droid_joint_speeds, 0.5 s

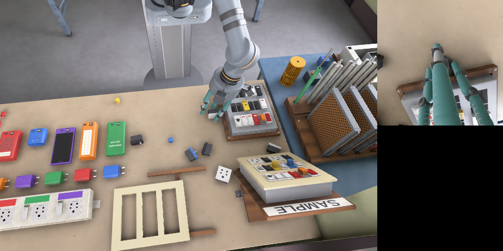R joints -15 -4 44 86 -31 65 69, 612 114 27, -1 -21 -98, -87 -48 11, 50. Torso joints 639. Base. Camera 1081 -36 773, -49 7 -87, 13 99 1

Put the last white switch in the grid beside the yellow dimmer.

[0.00, 0.00, 0.01, 0.03, 0.00, -0.05, 0.04, 0.79, 0.000, 0.000, 0.000, 0.000]
